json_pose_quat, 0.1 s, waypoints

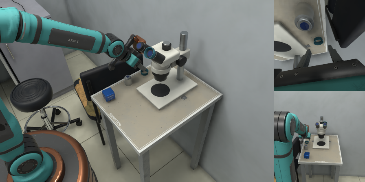R 629 305 67, 54 29 -79, -47 88 0, 58. Camera 516 -572 777, 7 70 -71, 99 -16 -5
{"arm": {"position": [0.629, 0.305, 0.067], "rotation": [0.312, -0.229, 0.919, 0.078], "gripper": 0.058}}

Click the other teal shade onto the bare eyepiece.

{"arm": {"position": [0.630, 0.306, 0.066], "rotation": [0.314, -0.230, 0.918, 0.079]}}
